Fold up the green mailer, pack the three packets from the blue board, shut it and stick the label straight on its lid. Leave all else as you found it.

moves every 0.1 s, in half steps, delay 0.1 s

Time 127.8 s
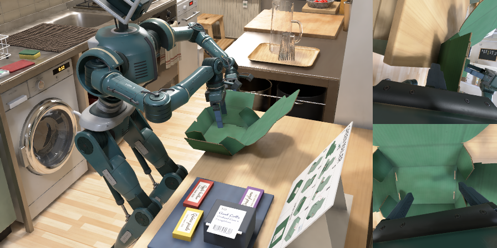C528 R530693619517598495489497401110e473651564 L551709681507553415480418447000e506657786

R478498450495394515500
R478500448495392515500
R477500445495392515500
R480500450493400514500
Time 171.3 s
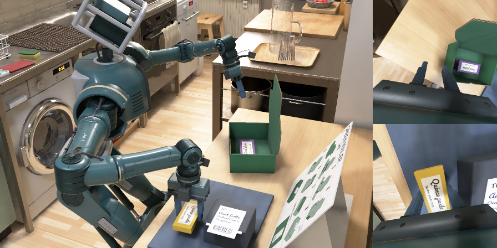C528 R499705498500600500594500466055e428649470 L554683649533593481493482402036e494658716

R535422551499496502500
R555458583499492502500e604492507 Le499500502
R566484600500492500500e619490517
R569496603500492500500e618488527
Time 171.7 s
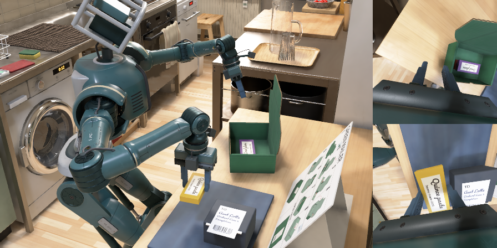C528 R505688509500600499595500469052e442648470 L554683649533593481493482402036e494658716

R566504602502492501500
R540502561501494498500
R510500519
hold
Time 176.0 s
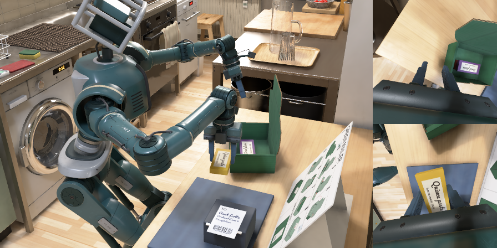C528 R527687542500600499597500477055e478645485 L554683649533593481493482402036e494658716

R564502606501492498500e580494586
R559504608501492498500
R554506611501490498500
R549504613501490498500
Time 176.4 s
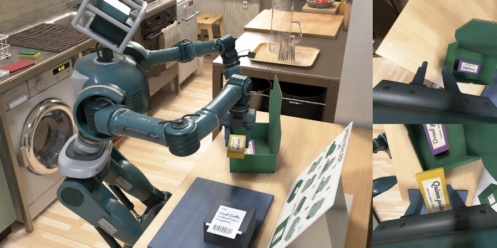C528 R540688565499600499599500484055e497644505 L554683649533593481493482402036e494658716

R544506614501490498500
R540518608501492498500
R537538598501492498500
R523568559
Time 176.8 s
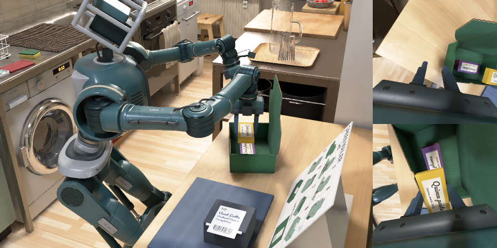C528 R549690590500600499600500491055e507644528 L554683649533593481493482402036e494658716

R510590525
R503584503
R503562499
R501534498
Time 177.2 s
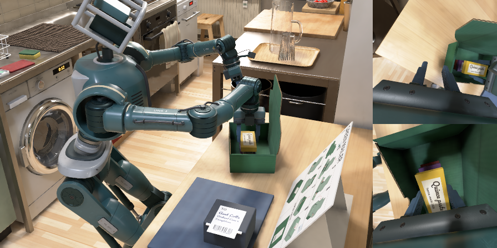C528 R552706598500600499600500493055e509652537 L554683649533593481493482402036e494658716

hold
hold
R500504500500500500513 L500500500500500500494
hold
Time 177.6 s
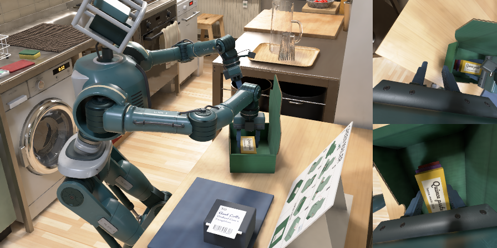C528 R553710598500600499600500493055e509654537 L554683649533593481493482402036e494658716

hold
hold
R501494498
R501460498
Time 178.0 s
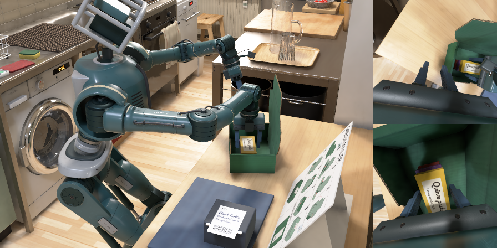C528 R553711598500600499600500493068e509654537 L554683649533593481493482402030e494658716

R500420500
R499404497 L500500500
R496402492
R495400479
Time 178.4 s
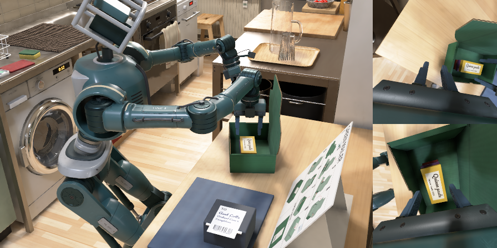C528 R552694598501600499600499493068e509647536 L554683649533593481493482402030e494658716

R491398467 L500502494502500501500
R489396460 L502518458510500497500
R488398455e482428474 L506534424519498494500
R489400454501500503500e471414473 L508542407522498493500
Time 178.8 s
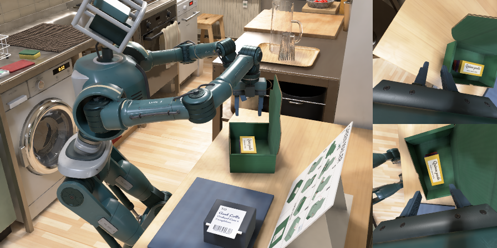C528 R550671590501600500600499493068e507636532 L554686643534593486493487401030e497659713

R493400455504500501500e468420476 L506546411519498494500
R515412457519500500500e470448470 L509562439512500496500
R540428459537500498500 L509578469505500498500
R563452465550500497500 L506580489
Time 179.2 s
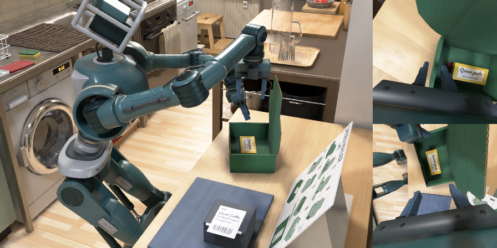C528 R552650580500599510600500493068e501620526 L556698627537593497494500400030e508662696

R578470473558500497500 L503570497500500500500
R586478473563500497500 L500542500
R581480476559500496500
R550488484537502496500
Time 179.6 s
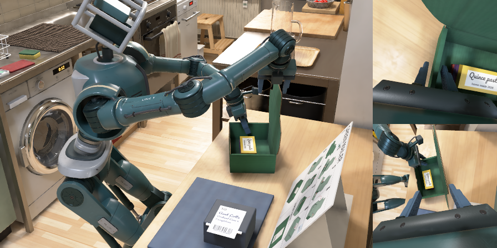C528 R569643574502585552600501494068e501625522 L557711626537593498494500400030e507668695

hold
hold
hold
R500500500500500500500
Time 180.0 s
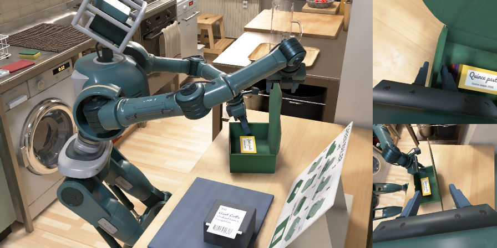C528 R573642573503579561600501493068e503628524 L556710626537593498494500400030e507668696

R500500500
hold
L500498500
hold
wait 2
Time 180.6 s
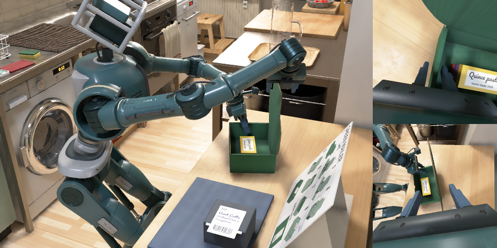C528 R573642573503579561600501494068e503628524 L556710626537593498494500400030e507668696

R501520515500500500491 L500500500500500500491
R502540530499500502500
R502548535
R502544537501500503491 L500500500500500500491
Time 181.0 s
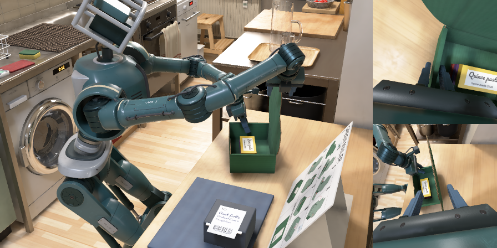C528 R573648577502579561600502494059e504630524 L556710626537593498494500400021e507668696

R501544534 L500500500
R501542532501500503491 L500500500500500500495
R501526520
R500508506500500500491 L500500500500500500496
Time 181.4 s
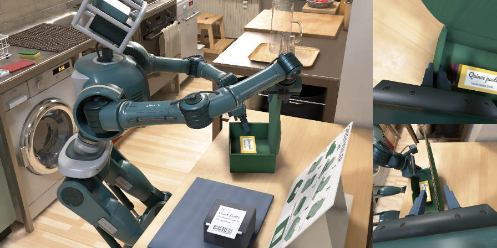C528 R573657584501579561600504494041e505635525 L556710626537593498494500400009e507668696

hold
R500500500
R500500500500500500491
hold
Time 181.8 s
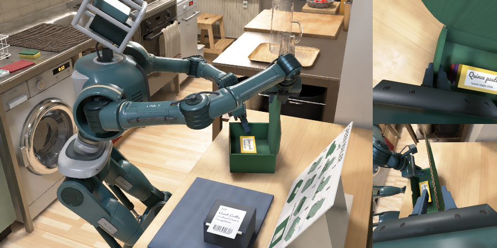C528 R573657584501579561600504493028e505636525 L556710626537593498494500400009e507668696

R500500500500500500491
hold
R500500500500500500494
hold
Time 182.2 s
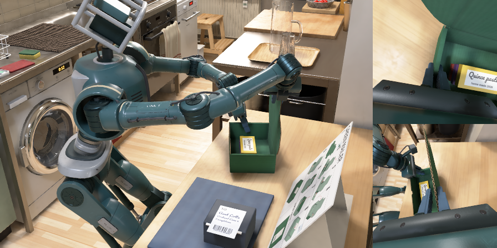C528 R573658584501579561600504493010e505636525 L556710626537593498494500400009e507668696

R500500500500500500497
hold
hold
hold
R494502500499500480497
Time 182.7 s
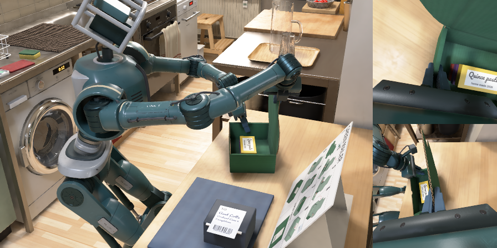C528 R573658584501579561600504493003e505636525 L556710626537593498494500400009e507668696

R487504500497500461500
R483504500498500453500
R483506500497500444500
R481508500495500437500
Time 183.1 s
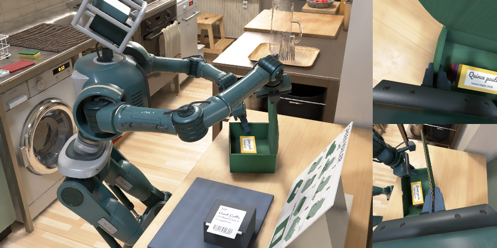C528 R570658585524576560596474493003e500638511 L556710626538593498494500400009e507668696

R481510500496500435500
R485512499496500435500
R489512500494500432500e458518451
R504512499496498435500
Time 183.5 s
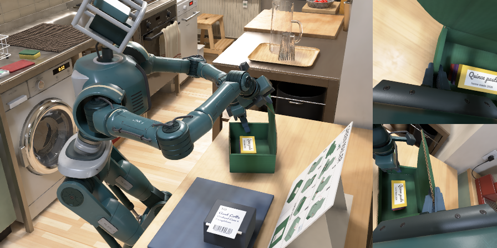C528 R567659585559557557572431495003e490642496 L556710626538593497493500400009e507668696

R546516497496498441500
R582522497497498444500
R591534496496500439500
R574540495496500446500
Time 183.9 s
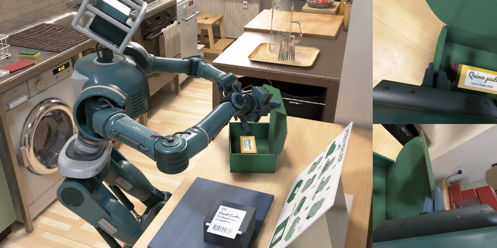C528 R575661584577530556539408497003e487652493 L556710626537593498494500400009e507668696

R540528495497500471500
R514516496
hold
hold
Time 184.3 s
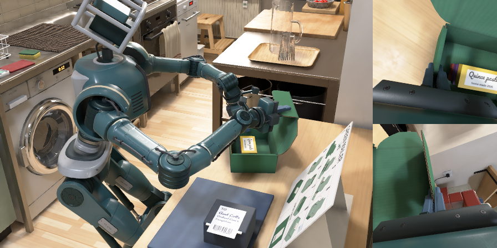C528 R584665584582510557513401499003e489667497 L556710626537593498494500400009e507668695

R477494498501502526532e498458487 L500500500500502500525
R447478500503502550500e494414475 L500494500
R437476499502502560500e493406478 L501456503
R439478491503502558500e489420483 L504414508500506500500e504484499
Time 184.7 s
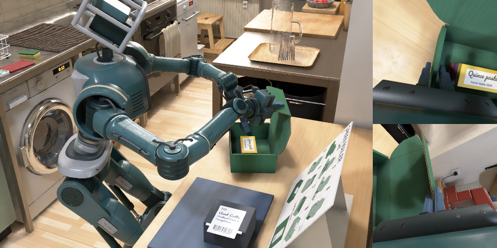C528 R576661584578528557536407497003e488657494 L556709626537593498494500400025e507668696

R441470475502500541500 L510400519498530499500e498450525
R442460460503500522500 L519404530496554501500
R446458455502500511500 L528410542494574500500
R449460452499500515500e453468466 L530416547492588499500
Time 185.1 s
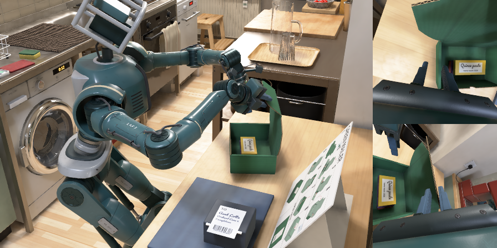C528 R563654578568546557559419496023e483645489 L559687631535593485466498406034e506659701

R456464446495504543500 L528424546492590499500
R461466442493506572500 L525430543492584497500
R484488443492504582500 L535444532492582497500
R519522445491504578500 L546464514494582498500
